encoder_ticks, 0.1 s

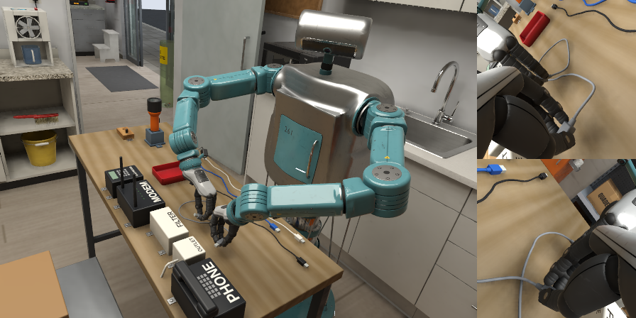R joints 89 19 -100 77 113 -44 -54, 506 21 899, 9 6 -99, -13 99 5, 6, tips 16 37 123, 20 57 124, 5 58 125. L joints 87 42 -97 85 117 -49 -66, 514 143 897, 9 -4 -99, 5 100 -3, 8, tips 16 -34 123, 21 -60 125, 3 -55 125. Torso joints 308. Base. Camera 943 724 1520, -55 -70 -46, -82 57 10
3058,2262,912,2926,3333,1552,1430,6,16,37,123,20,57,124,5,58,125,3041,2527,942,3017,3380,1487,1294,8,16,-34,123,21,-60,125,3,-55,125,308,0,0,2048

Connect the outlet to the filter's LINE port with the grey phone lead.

3042,2233,937,2849,3354,1517,1379,0,14,49,119,20,51,122,5,51,121,3019,2458,986,2868,3442,1361,1135,0,16,-54,115,20,-50,121,5,-43,119,308,0,0,2048
